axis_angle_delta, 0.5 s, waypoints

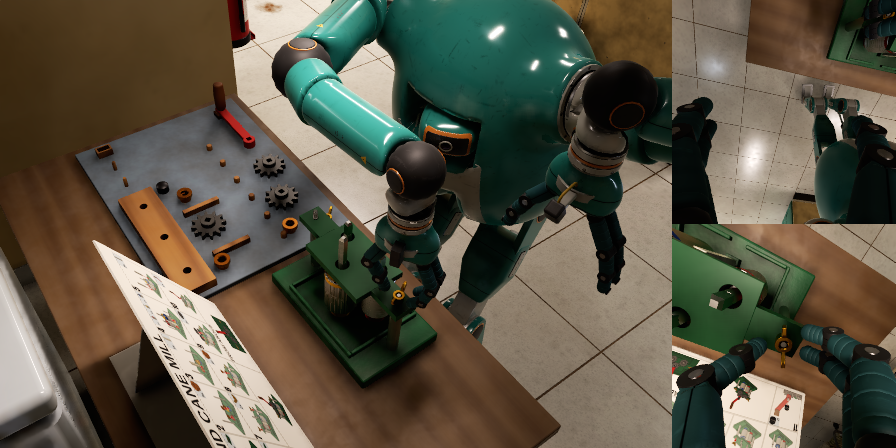R 440 178 174, -1 0 -100, -34 94 1, 31, tips 0 -25 145, 12 24 146, -12 23 146. L 323 333 306, 0 0 -100, 0 -100 0, 126, tips 0 75 145, 12 -74 147, -12 -74 147. Base. Camera 926 521 928, -49 -48 -73, -72 70 2

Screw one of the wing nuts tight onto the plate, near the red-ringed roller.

right position: -2.4 3.8 0.0; gripper: 3.7; thumb: 0.0 -0.3 0.1; index: 0.0 0.3 0.0; middle: 0.0 0.4 0.0
left position: 0.0 0.0 0.0
base: 0.0 0.0 0.0
